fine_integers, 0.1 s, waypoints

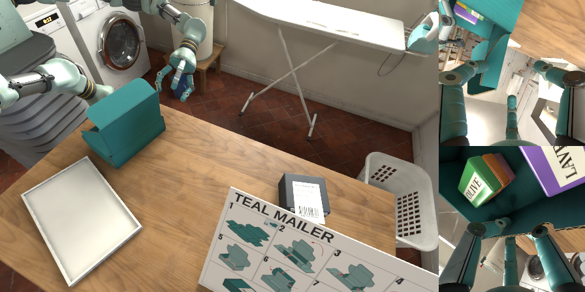R 460 73 869, 25 45 -86, -96 -1 -28, 0, tips 0 -10 146, 2 4 146, -7 1 146. L 636 133 976, 6 -92 -39, 58 35 -74, 78, tips 0 47 147, 42 -24 146, -40 -23 146. Base. Camera 962 -357 1466, -17 56 -81, 93 35 5
46030,7261,86874,-19200,17784,1703,0,0,-1002,14585,179,442,14629,-700,95,14561,63599,13340,97565,6707,22438,-14601,7848,0,4678,14677,4181,-2440,14648,-4037,-2313,14649,0,0,0

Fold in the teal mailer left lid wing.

45867,7421,86077,-19306,17774,1702,3228,0,1439,12968,-2715,-1555,11736,2257,-1338,11951,62842,11678,97415,6503,22504,-14560,7786,0,4699,14677,4072,-2407,14664,-4076,-2327,14652,10,-2,-8
